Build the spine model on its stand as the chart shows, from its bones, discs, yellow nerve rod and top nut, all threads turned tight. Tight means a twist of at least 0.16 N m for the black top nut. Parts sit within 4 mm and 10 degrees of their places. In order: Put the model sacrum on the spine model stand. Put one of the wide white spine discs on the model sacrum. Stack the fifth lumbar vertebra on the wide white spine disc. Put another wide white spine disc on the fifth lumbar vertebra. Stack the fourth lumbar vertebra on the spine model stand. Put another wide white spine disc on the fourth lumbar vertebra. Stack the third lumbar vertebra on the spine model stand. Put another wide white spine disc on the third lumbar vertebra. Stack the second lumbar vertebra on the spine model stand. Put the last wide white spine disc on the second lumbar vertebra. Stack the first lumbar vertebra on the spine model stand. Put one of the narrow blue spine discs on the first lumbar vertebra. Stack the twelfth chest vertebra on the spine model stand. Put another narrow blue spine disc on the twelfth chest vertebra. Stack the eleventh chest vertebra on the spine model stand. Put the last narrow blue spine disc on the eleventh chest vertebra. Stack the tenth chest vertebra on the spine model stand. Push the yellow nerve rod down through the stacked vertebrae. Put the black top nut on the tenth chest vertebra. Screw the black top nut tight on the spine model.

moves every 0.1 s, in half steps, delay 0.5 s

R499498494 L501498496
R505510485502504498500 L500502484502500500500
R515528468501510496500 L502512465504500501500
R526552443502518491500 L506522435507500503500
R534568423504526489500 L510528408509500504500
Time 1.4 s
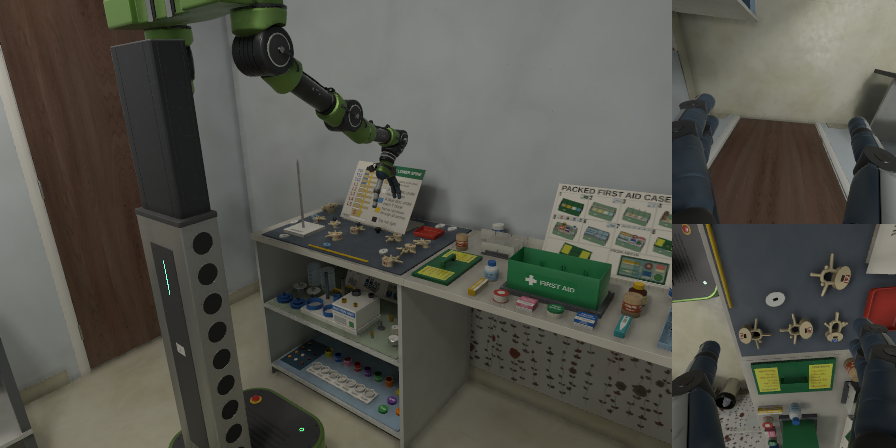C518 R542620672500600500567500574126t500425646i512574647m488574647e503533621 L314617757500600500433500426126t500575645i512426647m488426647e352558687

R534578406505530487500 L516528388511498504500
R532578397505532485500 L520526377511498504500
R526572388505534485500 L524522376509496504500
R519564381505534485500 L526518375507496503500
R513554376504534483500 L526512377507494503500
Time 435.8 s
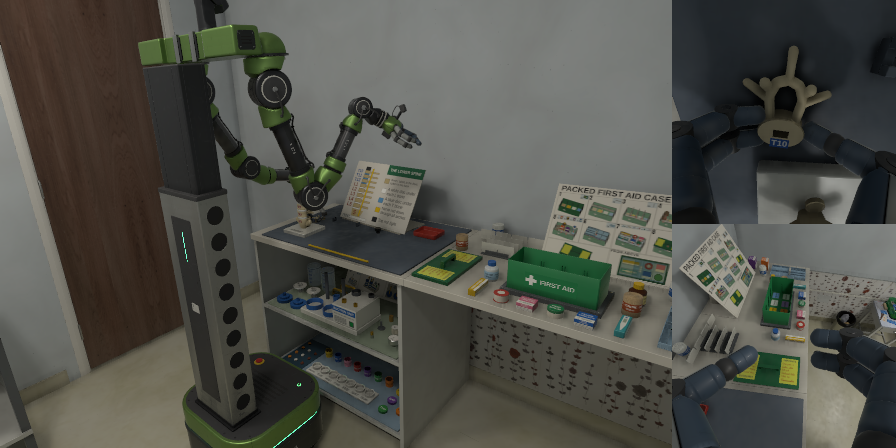C518 R566563638567553448447485417046t500468630i512531631m488531631e471599632 L465673780500600500574500432031t500524628i512476630m488476630e396591731

hold
L500498498
hold
hold
L500490498
L500480500
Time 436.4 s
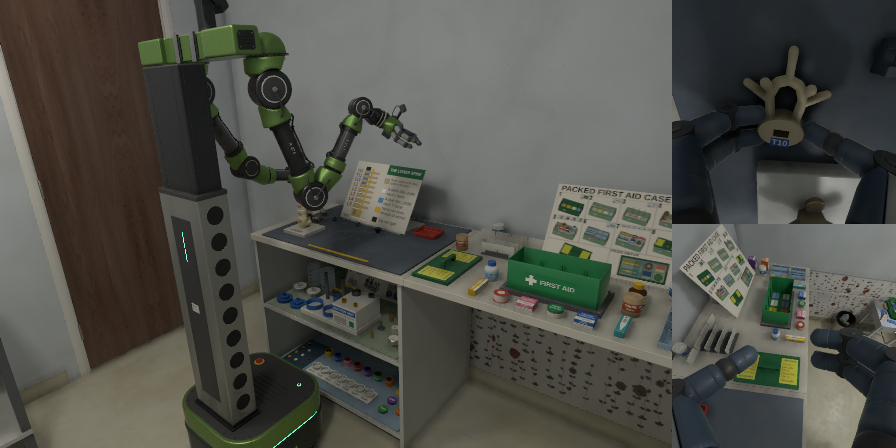C518 R566563638567553448447485417046t500468630i512531631m488531631e471599632 L466673780500600500574500432030t500524629i512476631m488477631e396591731

L501458504500498498500
L504436509502494498500
L515418531503484493500
L526410554502474489500
L540406571503468485500
L551404573503466485500
L562400556503470487500
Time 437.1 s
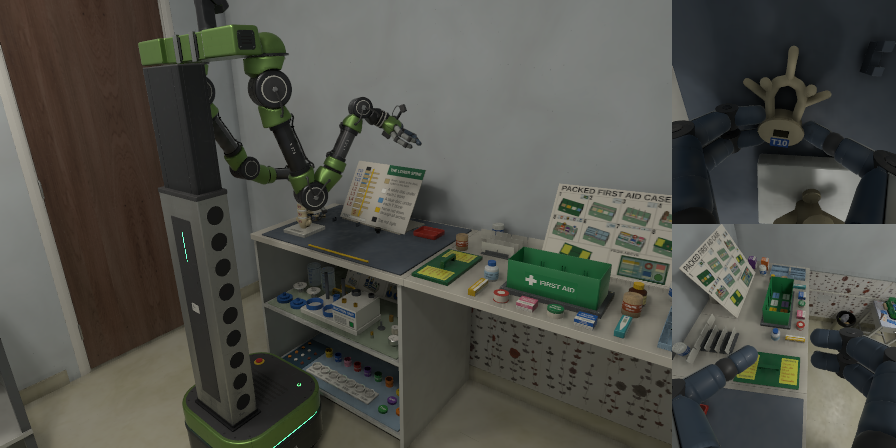C518 R566563638567553448447485417046t500468630i512531631m488531631e471599632 L466669780500600500574500433030t500524629i512476631m488477631e396591731

L567396534502476491500
L573394504502484498500
L575394479502492502500
L575400452503498505500
L574408436504502509500
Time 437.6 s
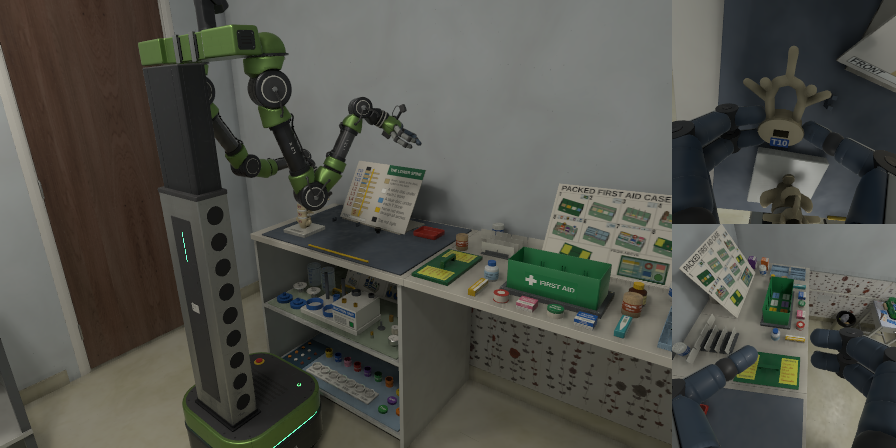C518 R566563638567553448447485417046t500468630i512531631m488531631e471599632 L474650792508600503585494448030t500524629i512476631m488477631e397589734

L570418421503502512500
L570426409503502512500
L565444397505502511500
L564460390505502511500
L558486383504500509500
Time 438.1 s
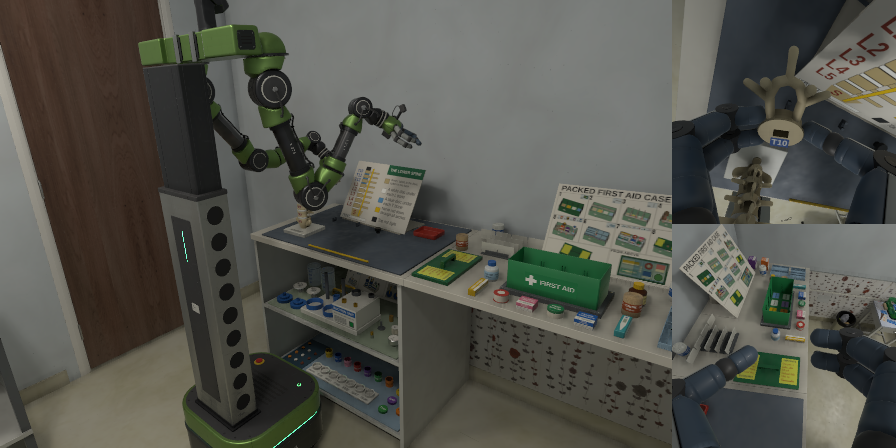C518 R566563638567553448447485417046t500468630i512531631m488531631e471599632 L489629790508600505589495456030t500524629i512476631m488477631e405584737

L554506382504498507500
L546532383505496505500
L538552387505496503500
L529572393504496499500
L521584401503494497500
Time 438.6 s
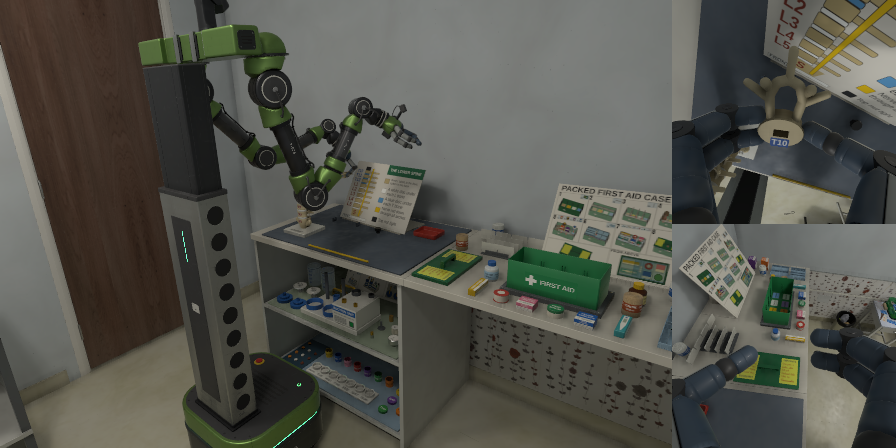C518 R566563638567553448447485417046t500468630i512531631m488531631e471599632 L504617770500600508589504454030t500524629i512476631m488477631e416581730

L509596410501492496500
L498604418499490496500
L485610432495486495500t500495498i500506497m500505498
L473616444490480494500t500496498i500505497
L465620461488476492500t500495498i500506497
